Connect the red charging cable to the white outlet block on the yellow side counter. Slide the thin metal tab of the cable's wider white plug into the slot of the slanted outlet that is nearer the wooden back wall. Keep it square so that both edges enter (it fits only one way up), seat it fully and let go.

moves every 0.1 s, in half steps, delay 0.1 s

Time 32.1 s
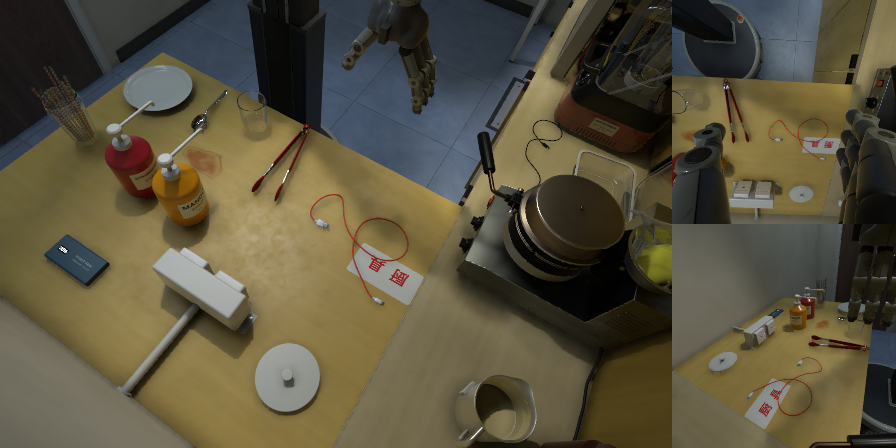C560 R536644423500600500586500449152t500408676i530590678m500590678r470590678e483516483

hold
Ri500503499r500503499
Ri500513494r500513494
Ri500520490r500520490
Ri500528482r500528482
Ri500522485r500522485
Ri500515489r500515489
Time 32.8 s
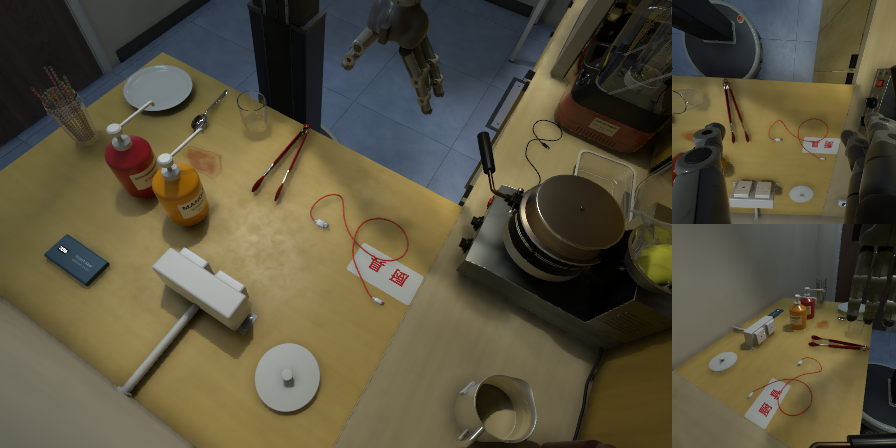C560 R536644423500600500586500449152t500407676i530614666m500590678r470614666e483516483

Ri500507494r500507494
hold
Rt500501500m500499500
R494502494500494500500t500509500m500491500
R488506484500486500500t500512500m500488500
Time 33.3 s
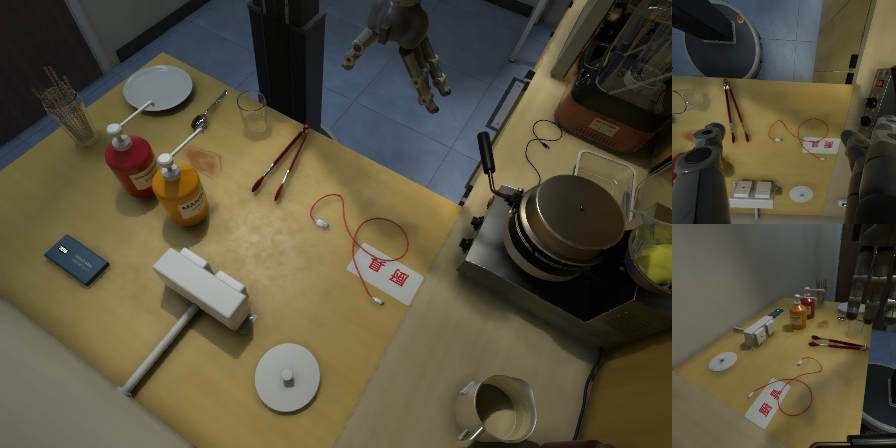C560 R535644423500600500586500449152t500408676i530620661m500589678r470620661e483516483

R481514472500476500500t500511500m500489500
R473522463500468500500t500509499m500490499
R470526458500464500500t500508499m500489499
R469530456500464500500t500507500m500489500
R470532458497464499500t500506500m500488500
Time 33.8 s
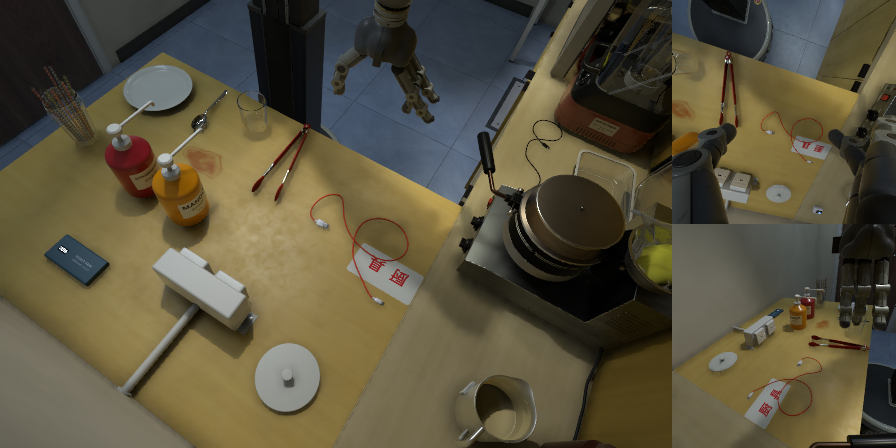C560 R529649413500600500597500475123t500424676i530620661m500570678r470620661e481519476

R471536459495464499500t500507500m500488500
R469538460491464496500t500508500m500488500
R470540462485466495500t500508500m500488500
R469542465482468494500t500509500m500488499
R470546467483468491500t500509500m500488494
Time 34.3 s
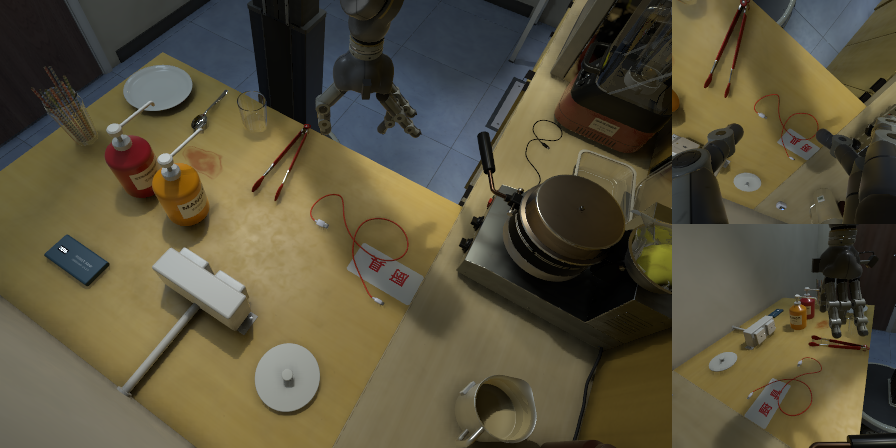C560 R521660402503600492600498509096t500433676i530620661m500553678r470620661e477524467

R472548465485468490500t500509499m500488488
R472550465485468490500t500510500m500487484
R473550467484466489500t500510500m500489488
R474552469486466488500t500510499m500489493
R472556470487468487500t500511493m500490498
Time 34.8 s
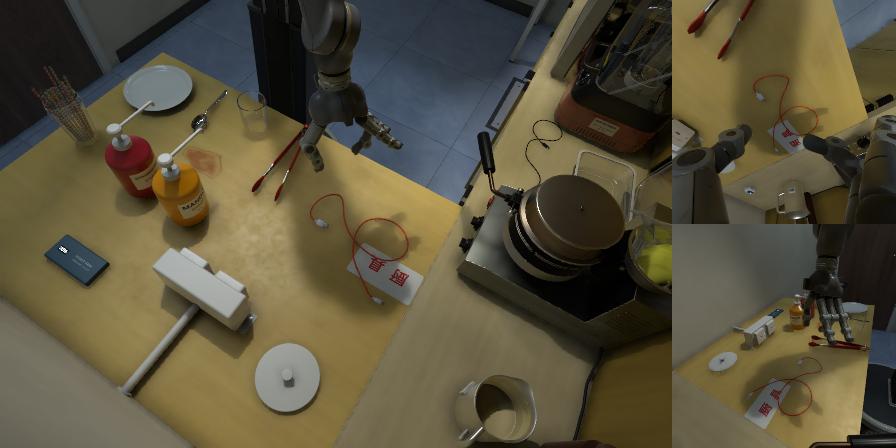C560 R514674392516597482591493542063t500446676i530620661m500533661r470620661e467530457

R475558471489468486500t500512487m500494499
R479558473489466486500t500512484m500495500
R478558476490466483500t500512487m500495500
R479560477491468482500t500509493
R479560477491468482500t500507498
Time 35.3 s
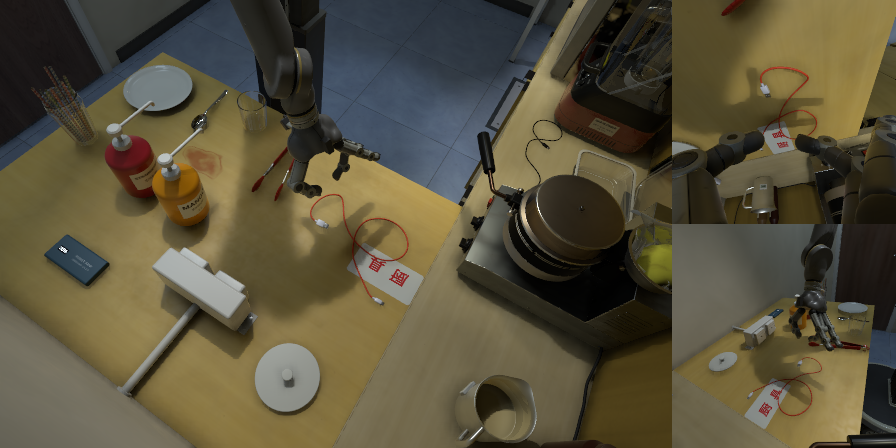C560 R508690385534592481571488569034t500465659i530620661m500523660r470620661e445546443

R484560482493468481500t500506500
R487560482494468483500t500505501
R486562485494474483500t500502500m500499500
R489562490496484481500t500503499i500503497m500495498r500503497
R494556494498492485500t500504500i500505496m500501500r500505496
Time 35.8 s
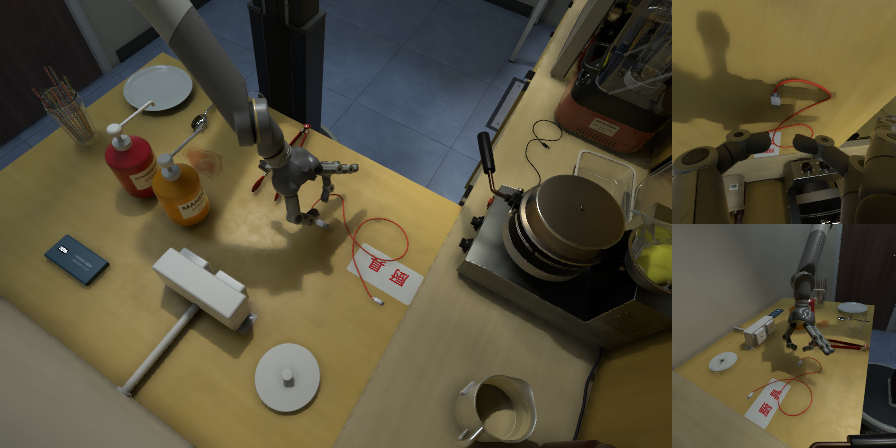C560 R505707380553584488547483587025t500472658i530620661m500520660r470620661e416578436

R496546498498498489500t500503499i500504496m500497499r500504496
R498530501t500505498i500501499m500494497r500501499
R500512500t500502500i500505496m500502501r500505496
Ri500505496r500505496
Ri500505496r500505496
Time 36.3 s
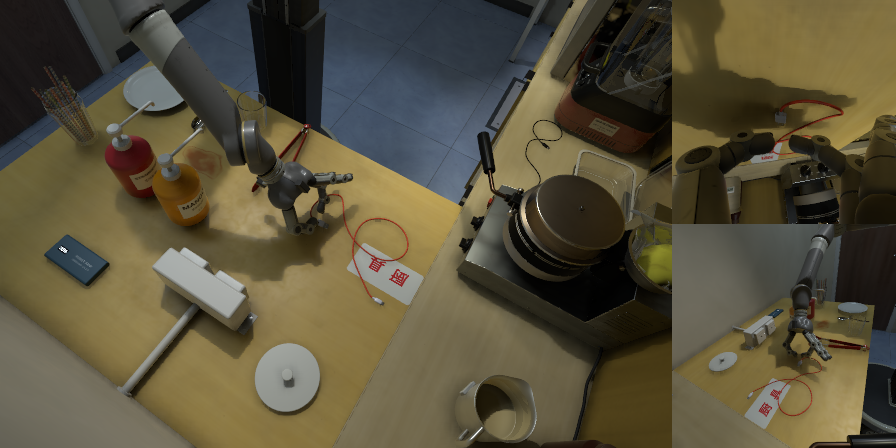C560 R504716379558580489543481588017t500477657i530620661m500517659r470620661e408595438

Ri500503497r500503497
R499502503
R499506503i500502498r500502498
R501510502i500504496r500504496
R501512502
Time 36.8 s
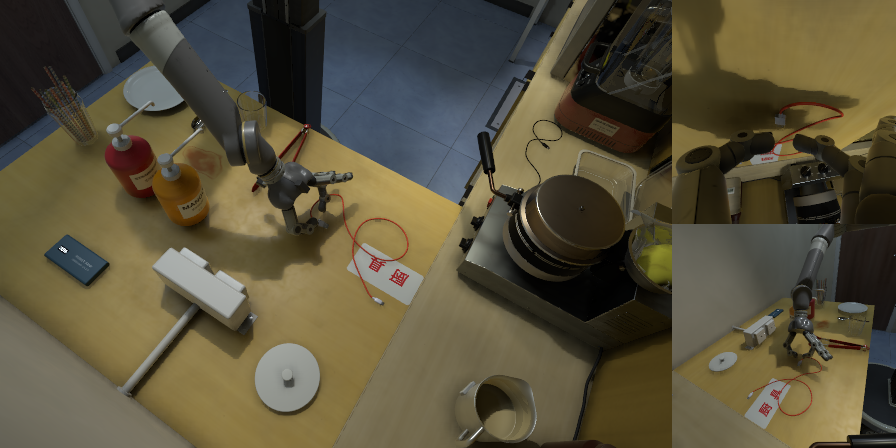C560 R504717380558580489544481588021t500477658i530622660m500521660r470622660e408595438

R499510503
R499510503
R501510502
R501510502
R501510502
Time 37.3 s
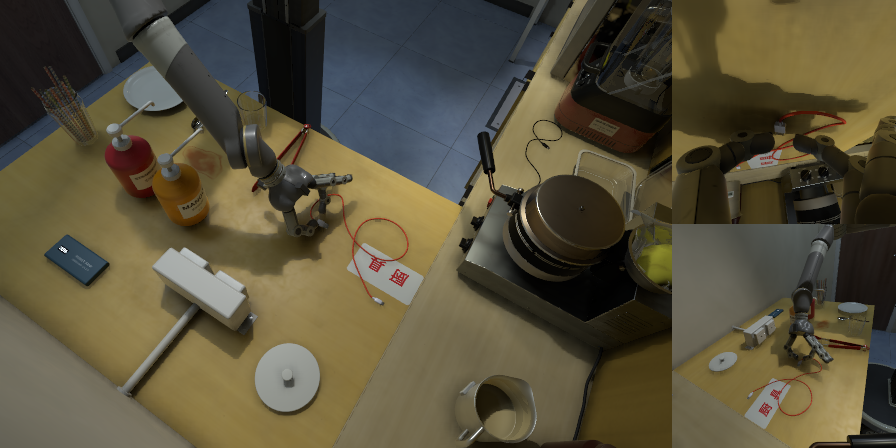C560 R504720380558580489544481588021t500477658i530622659m500521660r470622659e409598437

R500510500
R500510500
R501508502
R500508500
R500510500
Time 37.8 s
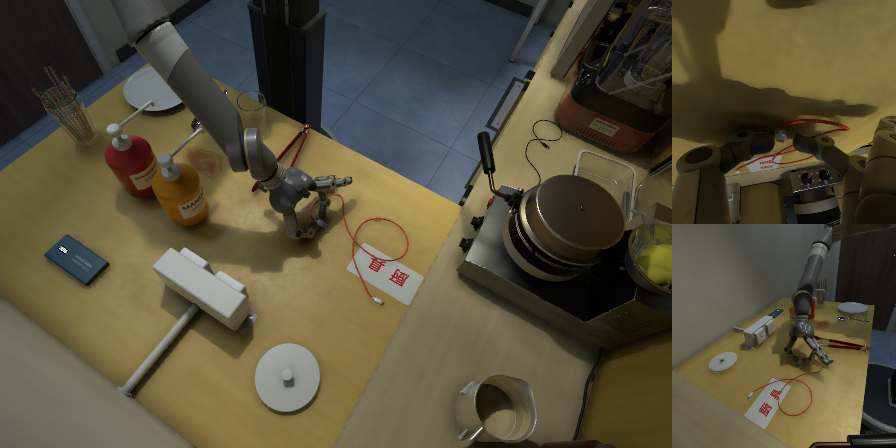C560 R504722380558580489544481588021t500477658i530622659m500521660r470622659e409600437

R500510500
R500500500
R499498503
Rt500499501
hold
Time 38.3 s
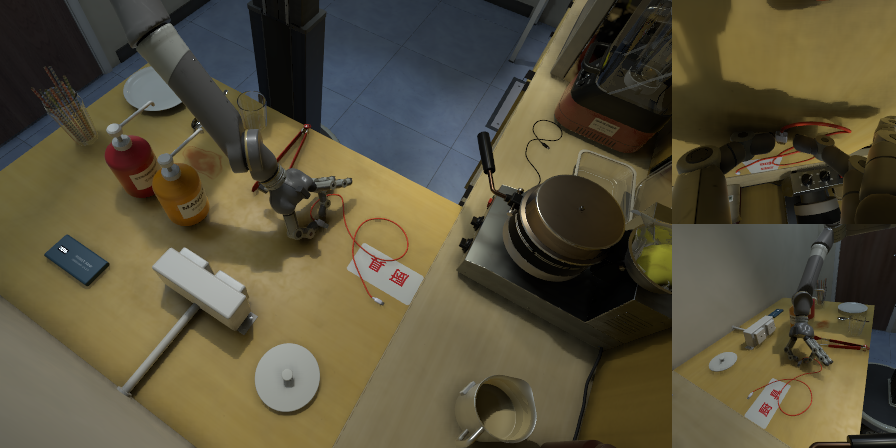C560 R504723380558581489544481588021t500477657i530622659m500521660r470622659e409601437

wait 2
R500502500t500504501i500503498m500496500r500503498
Rt500505500m500495500
R500502500m500495500
Rt500504500m500495500
Rt500503500m500495500
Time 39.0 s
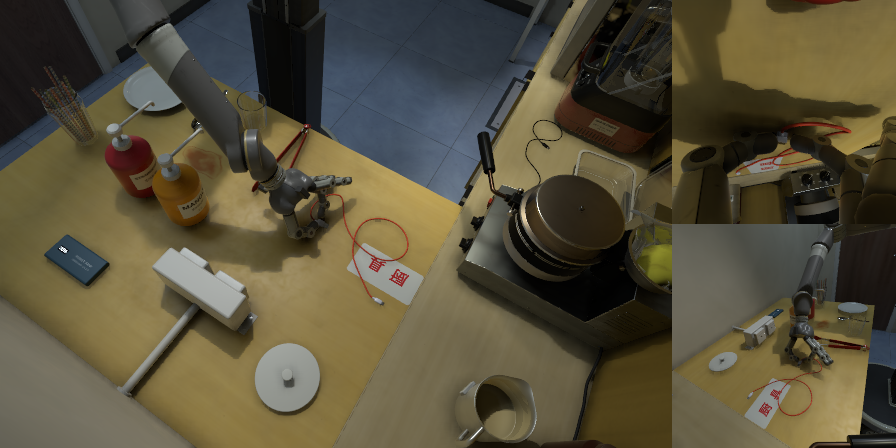C560 R504723380558580489544481588013t500481658i530624657m500517660r470624657e409601437

Rt500503500m500495500
Rt500499500m500499500
Rt500500499i500497503m500497498r500497502
Rt500501498i500494505m500495496r500494505
R500502500498502501500t500505497i500493506m500491494r500493506
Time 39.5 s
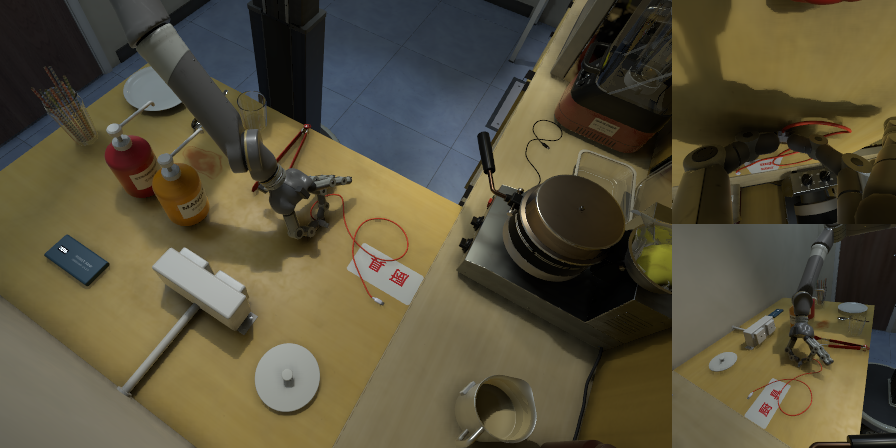C560 R504723380558580489544481588008t500482658i530624657m500514661r470624657e409601437

R500504500t500509495i500492506m500486491r500493505
R500504500498500501500t500507497i500492506m500488494r500492506
Rt500508496i500492506m500487492r500492506
Ri500492505m500485492r500492505
Rt500509495i500492505m500483490r500492505
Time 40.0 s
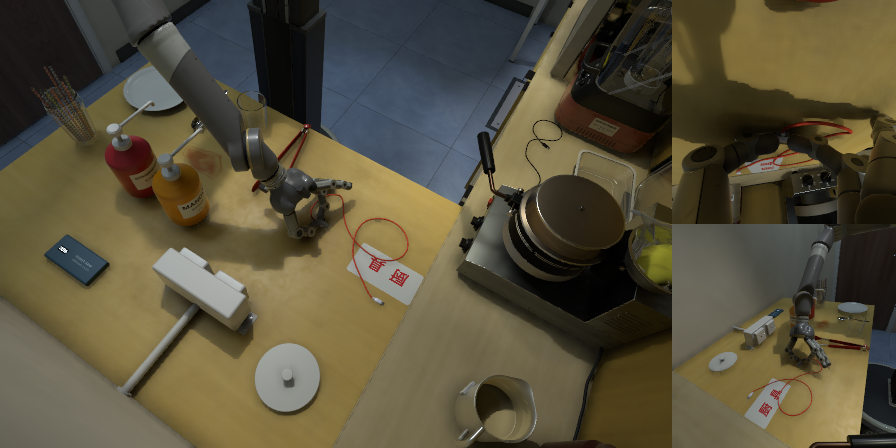C560 R504723380558581487544482588008t500482657i530613666m500514660r470613666e410600437

Ri500492505r500492505
Ri500492505r500492505
R500502500i500492505r500492504
R500494500i500492505r500492504
R500486500
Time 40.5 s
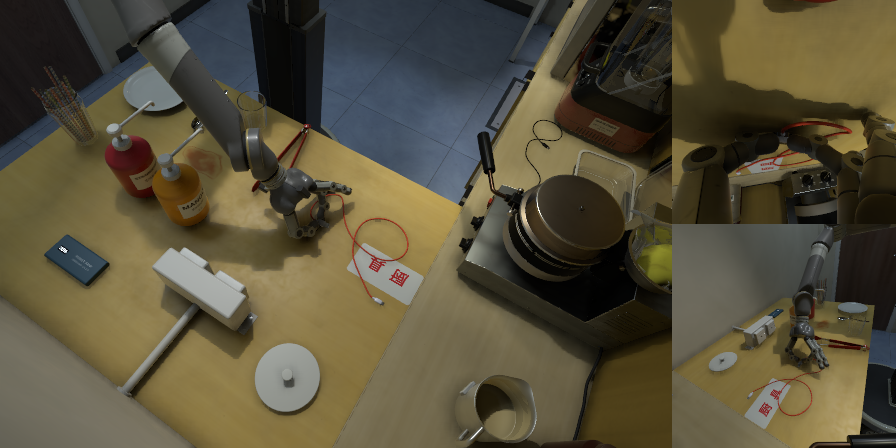C560 R504723380558581488544482588008t500482657i530606671m500514660r470601673e410600437

R499482498498506501500
R497482499498514501500t500508495i500498500m500486491r500497501
R493478497498520504500t500507496m500488493
R490478495499526505500t500508495i500499500m500486492
R488478491499532505500t500509495i500496501m500485491
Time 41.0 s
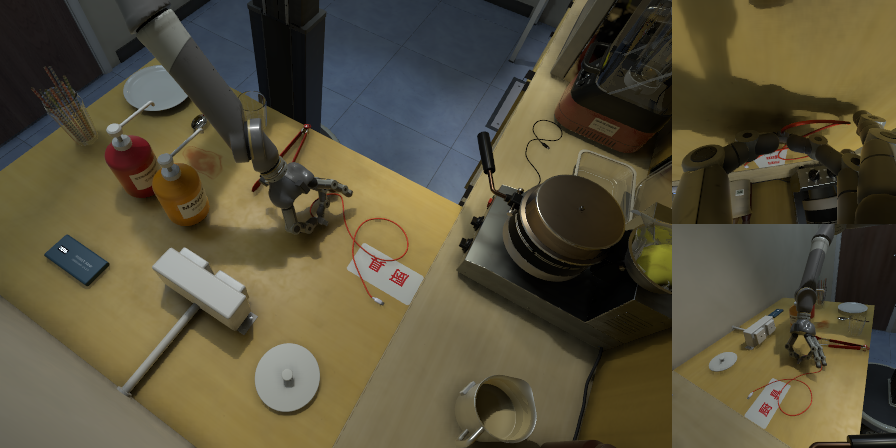C560 R503719380555581481553483583008t500482658i530598675m500513660r470594676e412591436

R484480489499534505500t500511494m500482490r500501500
R479480485498534508500
R476484484498536508500
R477486481500536507500
R474488481500536507500
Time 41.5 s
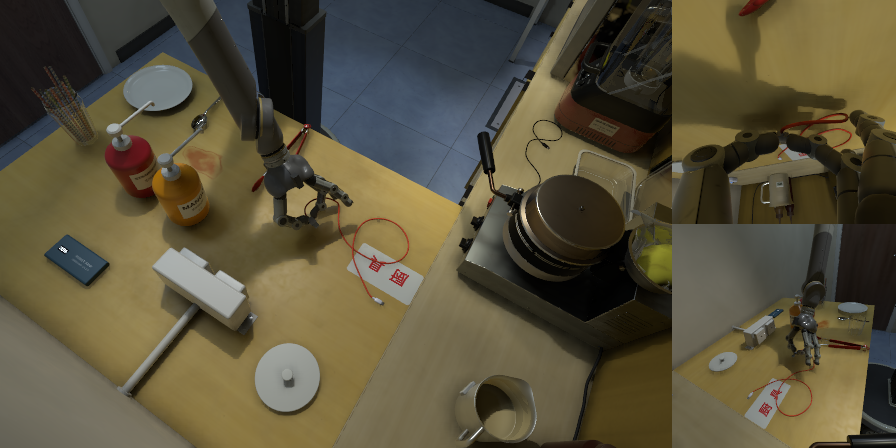C560 R498713376542584464578488562008t500482658i530594676m500513660r470595676e432570434

R474490481498536508500
R476492480498536508500
R476494480498536508500
R473494479498536508500e586486511
R472496477498536508500
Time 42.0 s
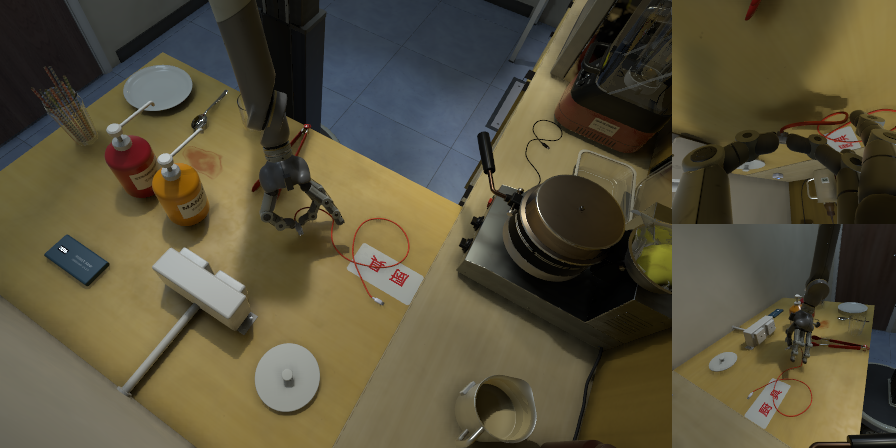C560 R490711370522585452595493532008t500482658i530594676m500513660r470595676e455561435

R474498476498538508500
R476498475500536507500
R474498476501536509500
R471500475499536510500
R476500475498536508500
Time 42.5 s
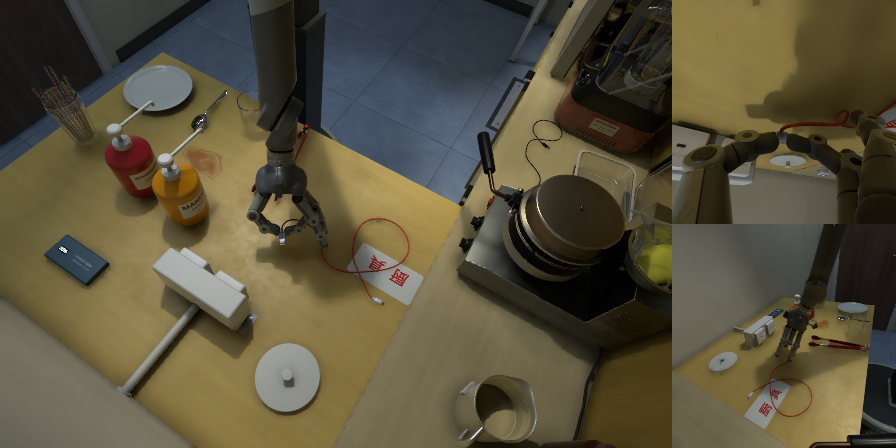C560 R482709362500585448600499498008t500482658i530594676m500513660r470595676e478560439

R475502473500538507500
R472504473501538509500
R473504472499536510500
R476504468498534508500
R480504470498530508500
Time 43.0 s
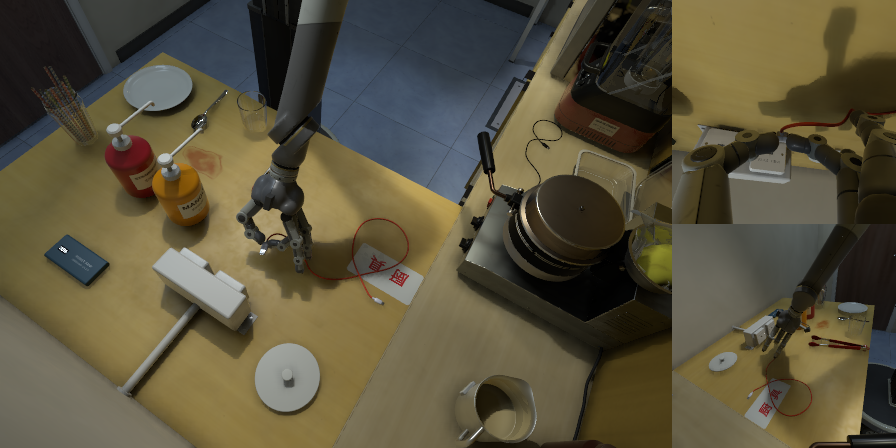C560 R473709354476584451593505463008t500482658i530594676m500513660r470595676e508576449

R480506475500526507500
R486506481499520505500
R489506486498514504500
R493504492499508503500e506536506
Re503514505
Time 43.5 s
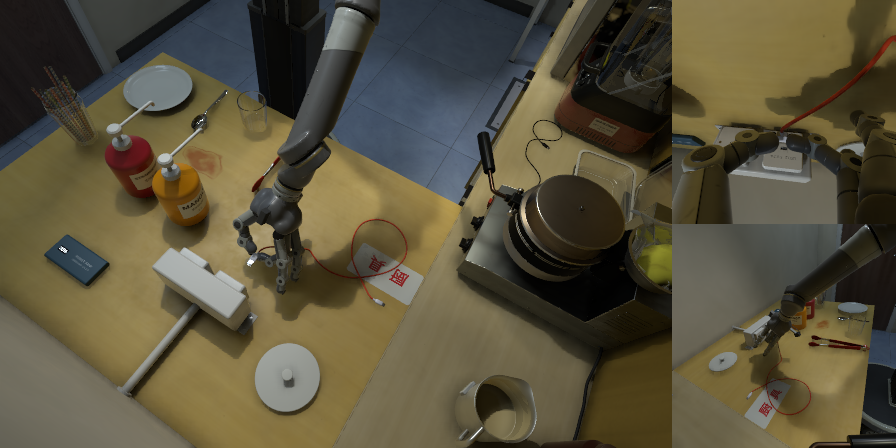C560 R469710348462582457582508443008t500482658i530594676m500513660r470595676e519598456

Rt500509495i500500501m500487492r500499500
Rt500506497i500499501m500491495
Ri500499501
hold
R498500497
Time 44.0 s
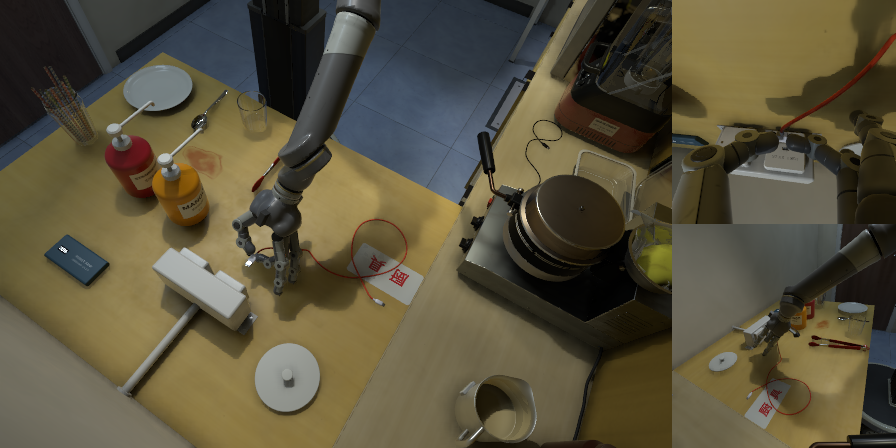C560 R468710347461581457581509442008t500481659i530594677m500513660r470594676e519600456

R493502488
R487506478501500502500
R482508471499500503500
R484506470499498503500
R487502478
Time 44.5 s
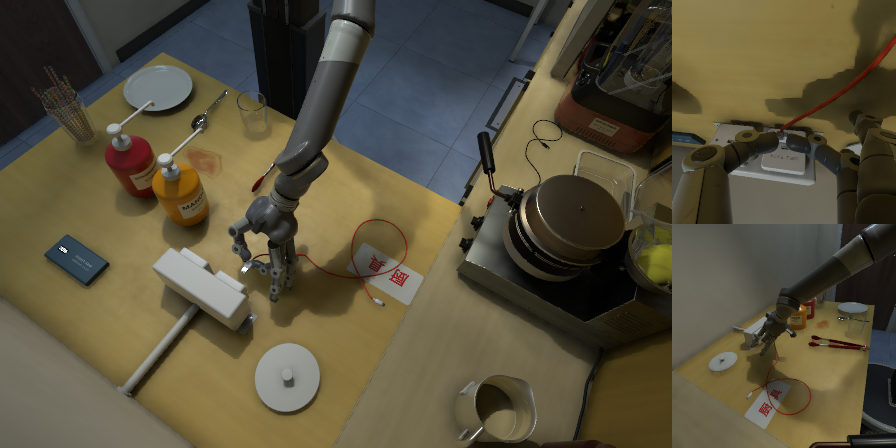C560 R466712343460581457581510442008t500481659i530593677m500513660r470594676e516604453

R490500483498500501500
R493500488498500501500e494516494
R496500493e498514497
R498500497
hold
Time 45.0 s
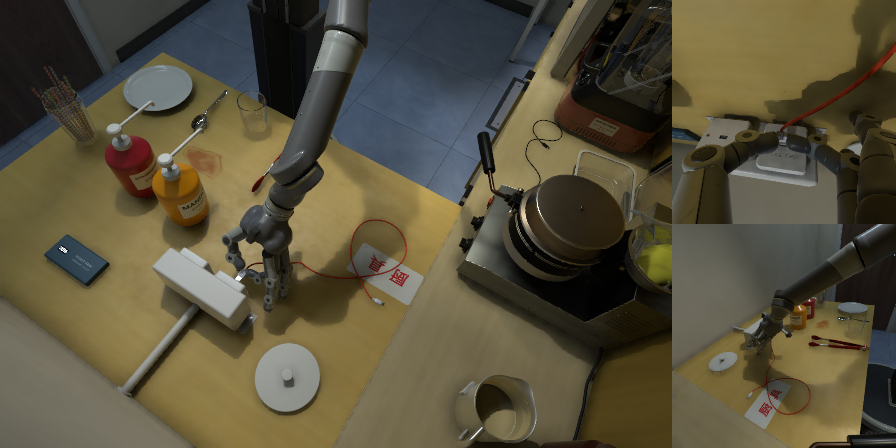C560 R463712338459580457581511443008t500481659i530593677m500513660r470594676e513608451

hold
hold
hold
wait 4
R499500498502502503500
R498500497504502507500
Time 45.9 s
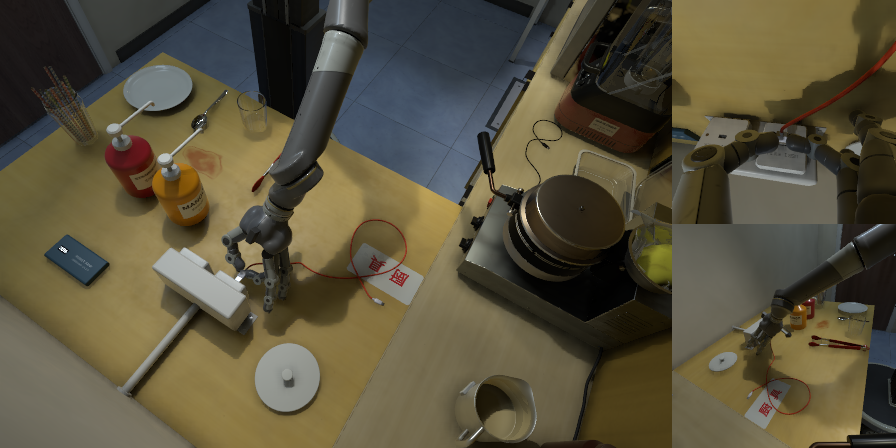C560 R463712338459580457581511442008t500481659i530593677m500513660r470594676e513608451

hold
R498498497
R496498498
R496500498
R498500497
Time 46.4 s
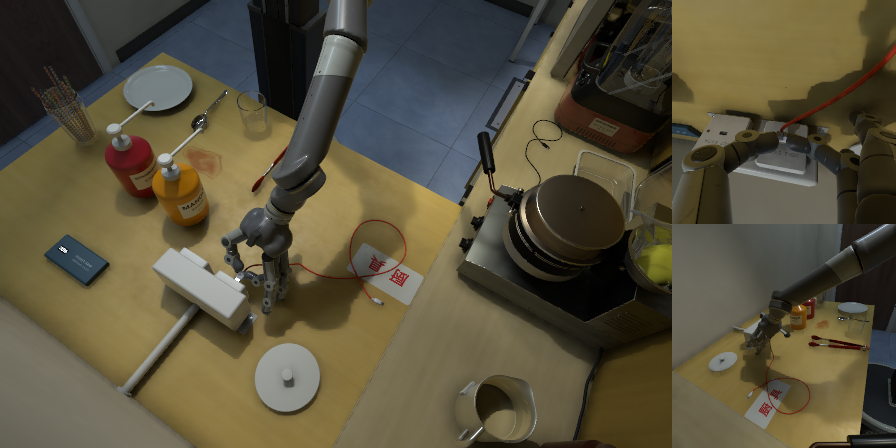C560 R462712337456580459580514442008t500481659i530593677m500513660r470594676e512610451

R498500497
R498500497t500508496i500501499m500490495r500501500
Rt500509495m500488494
Rt500510495m500486493
Rt500511494m500484491
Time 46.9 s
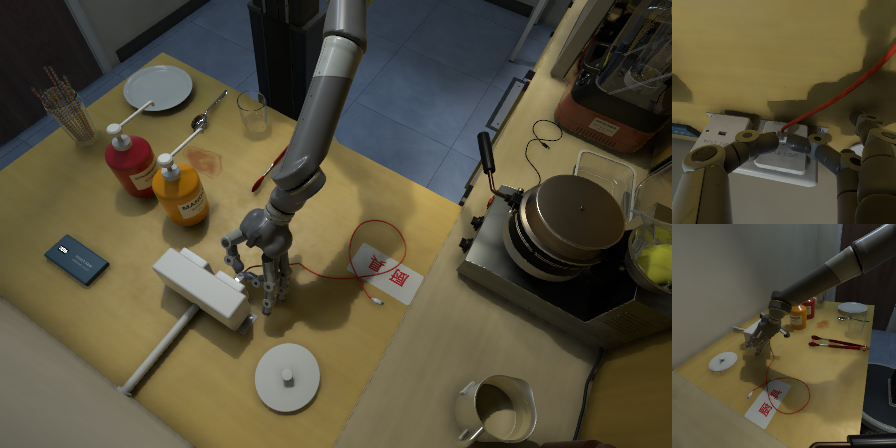C560 R463712337456580459580514442008t500482658i530594676m500513661r470595676e512611451

Rt500512494m500483490
Rt500512493m500482489
hold
R499500498
R500500500500498500500
R500500500499496498500
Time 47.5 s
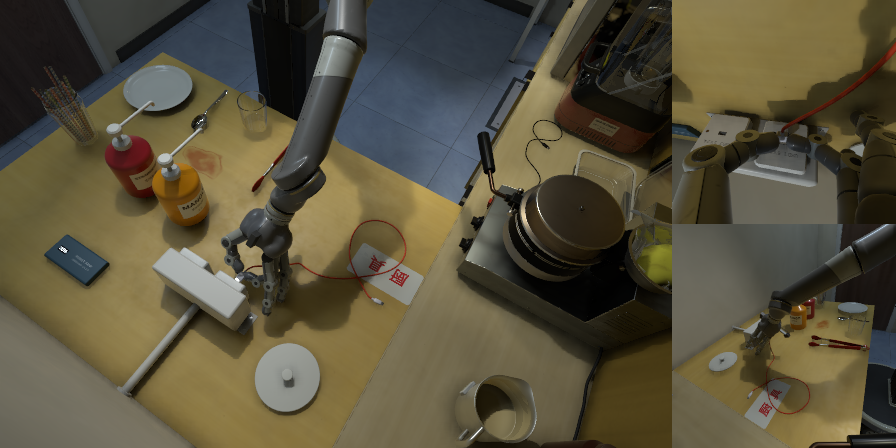C560 R463712337456580459580514442008t500482658i530594676m500513661r470595676e512611451

R500498500499496498500t500511494m500484491r500499500
Rt500507496i500499501m500489494
Rt500506496m500491495
R501500497
hold
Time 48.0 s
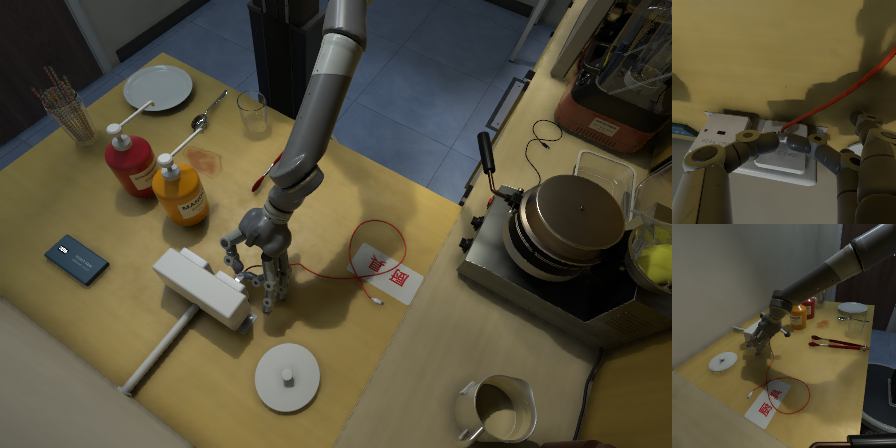C560 R462712337458580457582513444008t500482659i530594677m500513661r470594676e512609451

R499500498
hold
hold
R499500498t500508496i500501499m500488493r500501500
R496500498m500487493
R496500498500502500500t500510495m500484491
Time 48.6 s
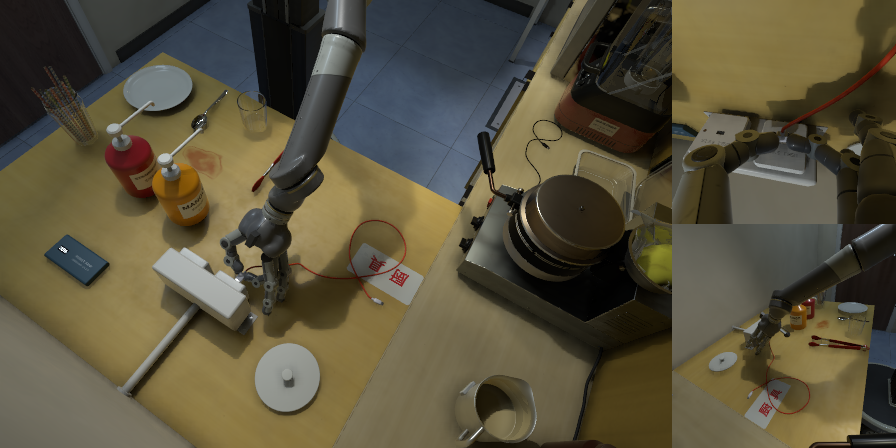C560 R462712337458580458582513444008t500482658i530594677m500513661r470594676e511609450

R498500497t500512493m500482489
Rt500513492m500480487
R495500496t500515491m500478485
Rt500516490m500475483
R495500496t500517489m500474482
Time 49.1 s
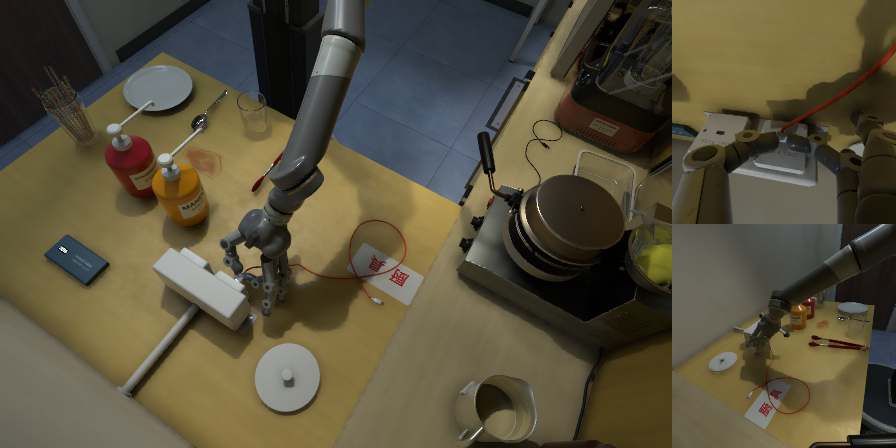C560 R462712336457580458581513443008t500482659i530594676m500513661r470595676e511610450

R494500494
R493500492
R492500491
R491500489
R490500487
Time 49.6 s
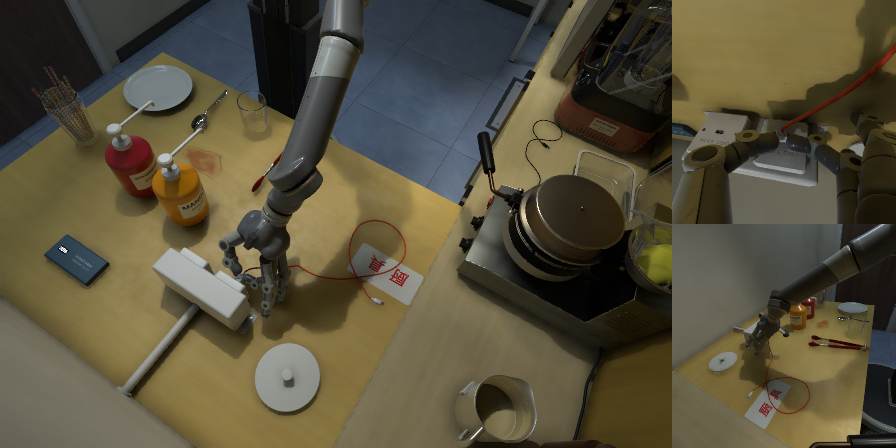C560 R462712336457580458581513443008t500482659i530594676m500513661r470595676e510610449

R488500484
R487498482
R489500481
hold
hold
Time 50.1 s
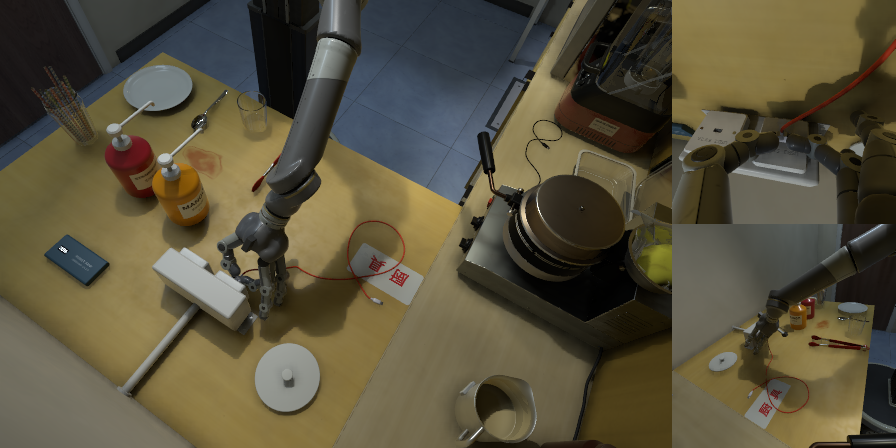C560 R461712334457580459581513443008t500482659i530594676m500513661r470595676e509611448

hold
R497500495
R502500503
R503500505500500500500
R501500506t500516490m500477484r500499500
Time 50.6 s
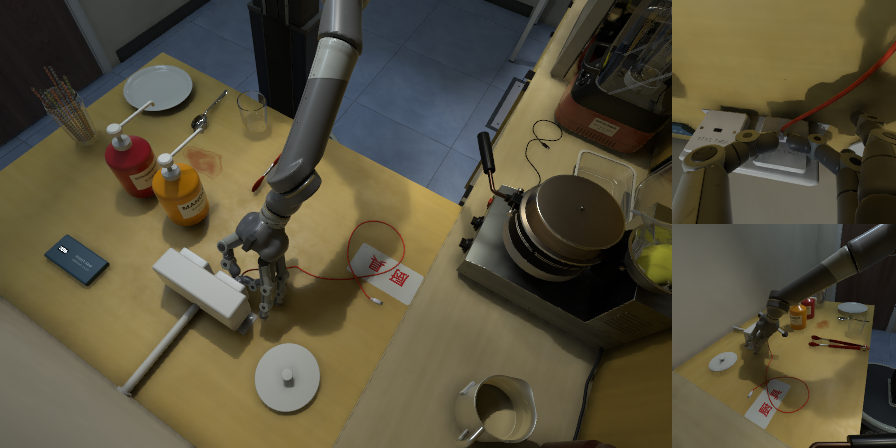C560 R461712334457580458581513443008t500482659i530594676m500513661r470595676e509610449

Rm500476484
Rt500517489m500474482
hold
Rr500501500
R500500504t500513492m500480487
Rt500505497m500493496r500499500
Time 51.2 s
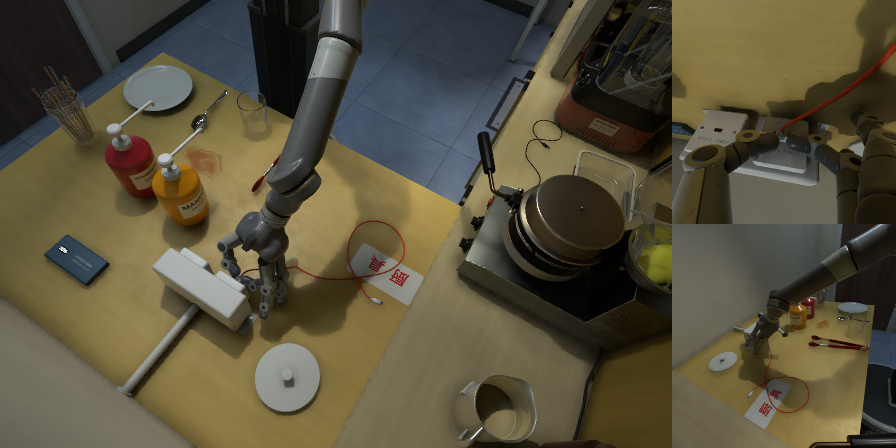C560 R461712335457580458581513443007t500482659i530594676m500513661r470594676e509610449

R501500502t500499500m500501500r500499500
Rt500498500m500502500
Rt500496500m500504500
Rt500495500m500505500
R498498501t500489500i500514493m500512500r500514493
R499490503i500520489m500512500r500517491
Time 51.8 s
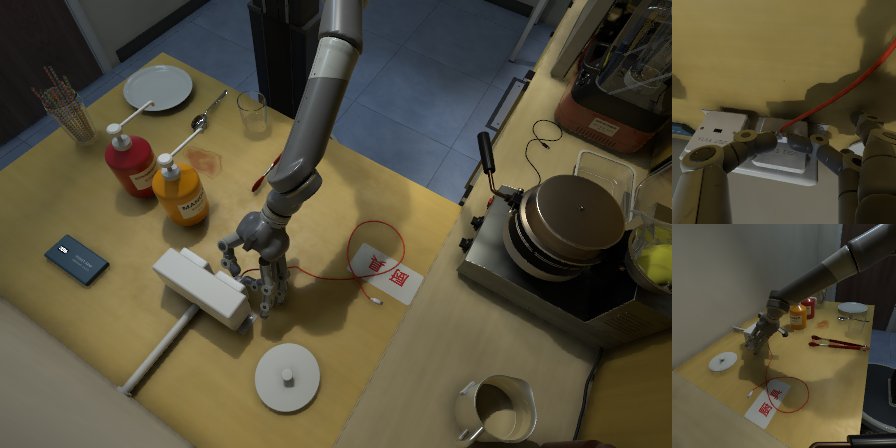C560 R462712335457580458581513443014t500479659i530594676m500516661r470593676e510610449

R504480507m500509499r500521488
R509466515t500497499i500515490r500515490
R515454524i500512491r500512491
R524444539i500510492r500510492e543446537
R530436550
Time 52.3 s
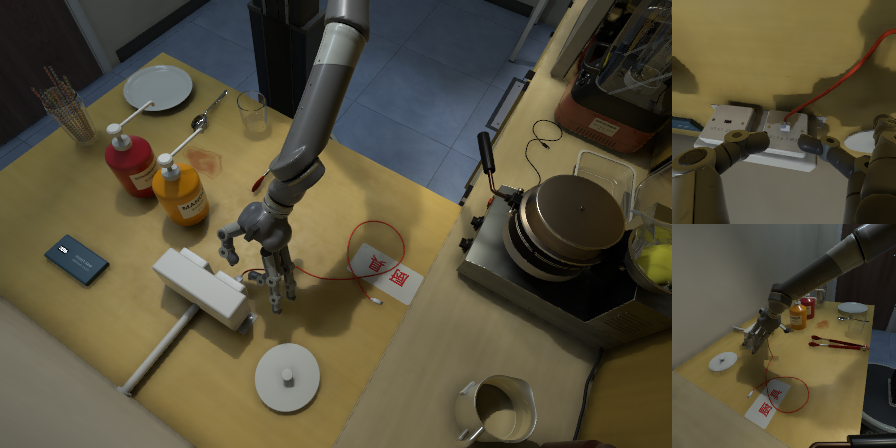C560 R463705338458580458581513443033t500470658i530619662m500527660r470617663e514603452

R530442550
R525456546
R521468534
R515478524e519490524
R506488513
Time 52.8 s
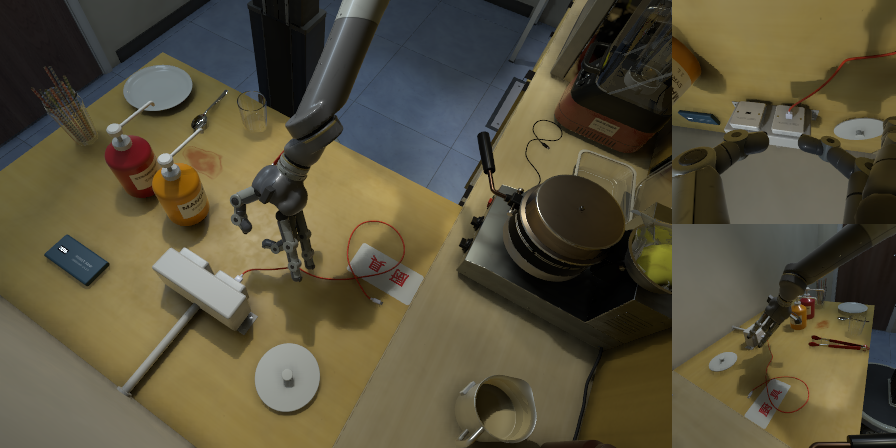C560 R471691350458580458581513443034t500470658i530624657m500527660r470624657e524588463

hold
hold
hold
hold
hold
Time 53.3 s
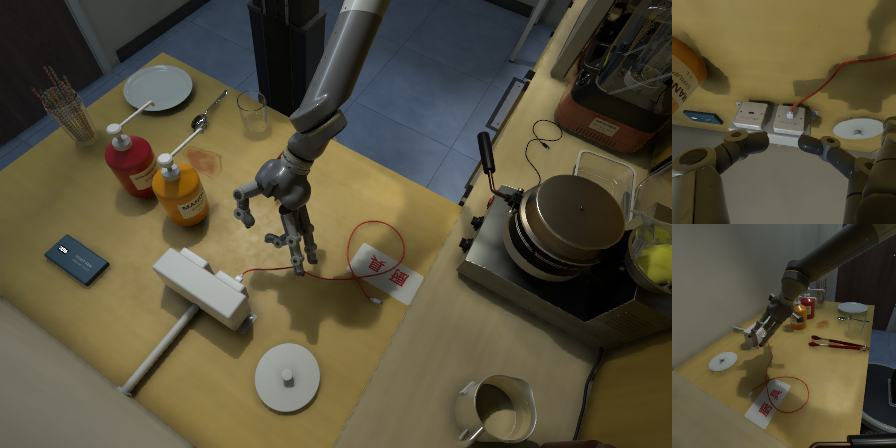C560 R472690352457580458581513443034t500470658i530624657m500527660r470624657e526588464

hold
hold
hold
hold
hold
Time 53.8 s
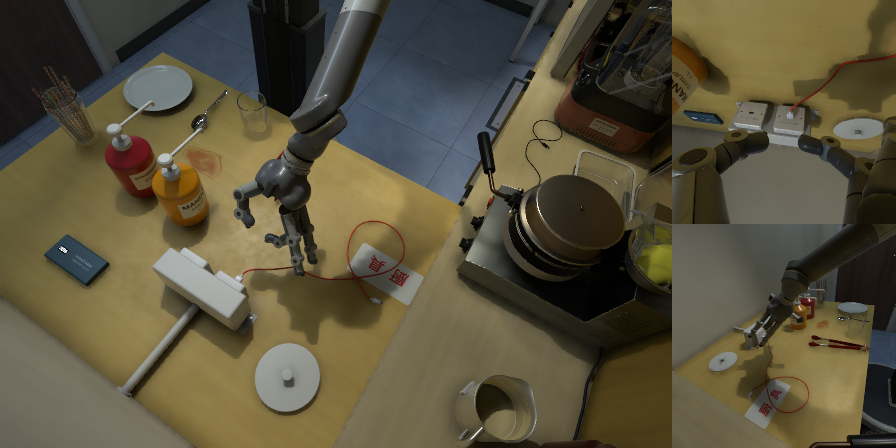C560 R472690352457580458581513443034t500470658i530624657m500527660r470624657e526588464

hold
hold
hold
hold
hold
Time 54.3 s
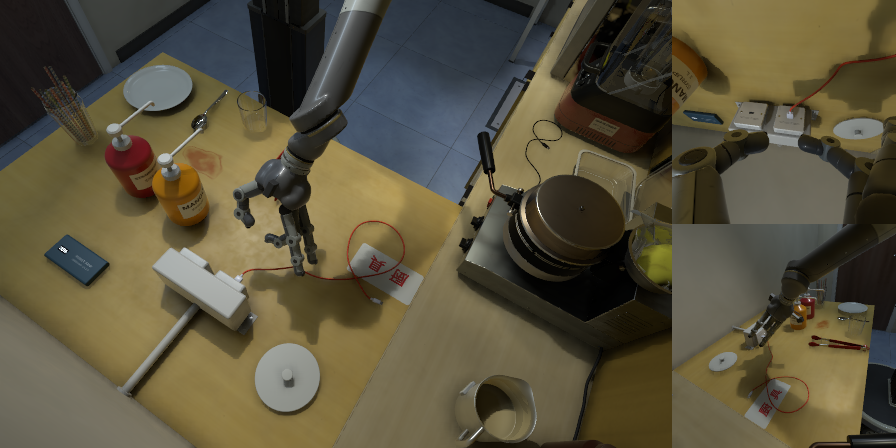C560 R472690352457580458581513443034t500470658i530624657m500527660r470624657e526588464

done
